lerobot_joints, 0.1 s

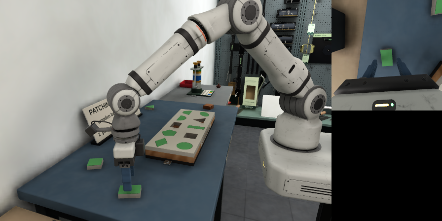R joints -38 43 85 0 52 20, 545 381 49, 0 0 -100, 31 -95 0, 56. Torso joints 572. Base. Camera 294 863 420, 27 -91 -32, -96 -28 -1
{"j1.pos": -38.1, "j2.pos": 42.7, "j3.pos": 84.7, "j4.pos": 0.0, "j5.pos": 52.4, "j6.pos": 20.3, "grip.pos": 51, "t1.pos": 571.6, "forward.pos": 0.0, "left.pos": 0.0, "turn_left.pos": 0.0}

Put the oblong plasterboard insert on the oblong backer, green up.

{"j1.pos": -38.1, "j2.pos": 44.6, "j3.pos": 85.4, "j4.pos": 0.0, "j5.pos": 49.8, "j6.pos": 20.2, "grip.pos": 47, "t1.pos": 571.7, "forward.pos": 0.2, "left.pos": 0.0, "turn_left.pos": 0.0}
